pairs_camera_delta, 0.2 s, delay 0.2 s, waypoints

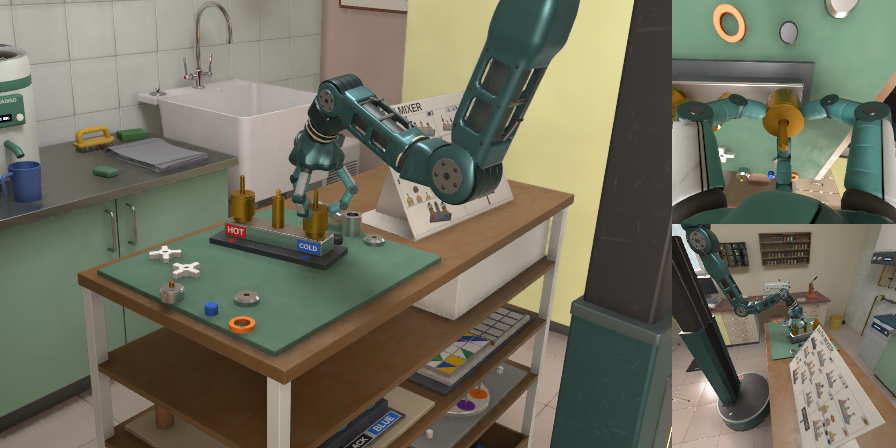R -38 -20 1377, -3 93 35, 57 31 -76, 44, tips 0 -31 138, 26 15 137, -26 15 137. Base. Camera 568, 4 -94 -35

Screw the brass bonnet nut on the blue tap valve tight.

position x=-1 y=+1 z=+0 rotation rx=-0.1 ry=+0.3 rz=+0.1 grip=-17 thumb thumb_x=+0 thumb_y=+5 thumb_z=-3 index index_x=-11 index_y=-6 index_z=-7 middle middle_x=+11 middle_y=-6 middle_z=-7 | base forward=+0 left=+0 turn_left=+0.0
